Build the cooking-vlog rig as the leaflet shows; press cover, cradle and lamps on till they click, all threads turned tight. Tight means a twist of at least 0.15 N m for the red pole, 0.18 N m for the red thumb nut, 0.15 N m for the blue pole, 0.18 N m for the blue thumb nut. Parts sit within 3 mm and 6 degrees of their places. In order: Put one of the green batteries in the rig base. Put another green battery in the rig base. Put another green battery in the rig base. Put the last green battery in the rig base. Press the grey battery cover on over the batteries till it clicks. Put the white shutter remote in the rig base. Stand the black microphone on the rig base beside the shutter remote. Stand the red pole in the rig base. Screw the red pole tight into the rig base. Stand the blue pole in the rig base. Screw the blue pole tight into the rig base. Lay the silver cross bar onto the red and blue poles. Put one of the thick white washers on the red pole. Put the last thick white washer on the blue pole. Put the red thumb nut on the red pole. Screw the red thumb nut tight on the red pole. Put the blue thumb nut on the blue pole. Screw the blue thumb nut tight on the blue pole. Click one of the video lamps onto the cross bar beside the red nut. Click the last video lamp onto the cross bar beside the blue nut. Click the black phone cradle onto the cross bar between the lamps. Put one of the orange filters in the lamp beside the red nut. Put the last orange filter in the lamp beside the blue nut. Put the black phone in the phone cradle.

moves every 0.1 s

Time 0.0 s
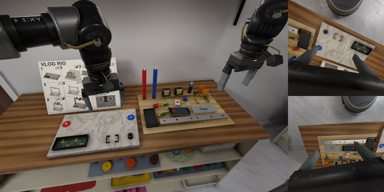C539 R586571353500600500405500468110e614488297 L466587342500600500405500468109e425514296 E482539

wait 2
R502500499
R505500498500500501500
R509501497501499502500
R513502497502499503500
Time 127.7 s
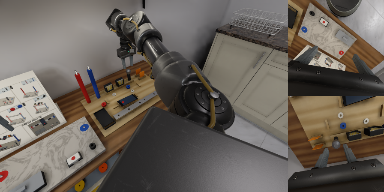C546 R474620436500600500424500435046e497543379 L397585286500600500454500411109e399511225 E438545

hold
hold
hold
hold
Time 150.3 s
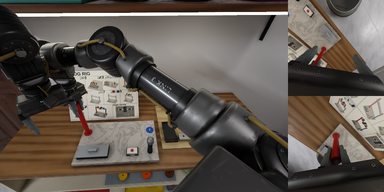C539 R424610359500600500561500579023e481531334 L428587322500600500422500437109e406514266 E462538

R501500500500562500500e499501500
R501500500500562500500e500500500
R501500500500562500500e500499500
R501500499500562500500e499500500
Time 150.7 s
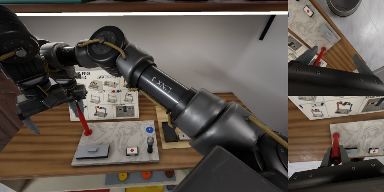C539 R424609359500600500600500510023e481530334 L428587322500600500422500437109e406514266 E462538

R501500499500562500500e500501501
R500500499500563500500e500500500
R500500499500562500500e501499500
R500500499500562500500e499500499
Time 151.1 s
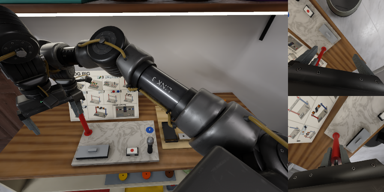C539 R424610359500600500575500434023e481531334 L428587322500600500422500437109e406514266 E462538

R500500499500562500500e498501499
R500500499500562500500e500500500
R500500499500563500500e500499500
R500500499500562500500e499499499
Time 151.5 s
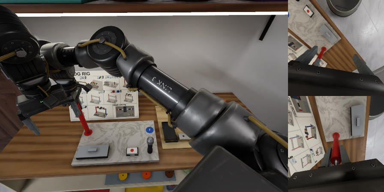C539 R424610359500600500503500400023e481531334 L428587322500600500422500437109e406514266 E462538

R500500499500563500500e498501499
R500500499500561500500e500501500
R500500499500555500500
R499500500500541500510e500499499
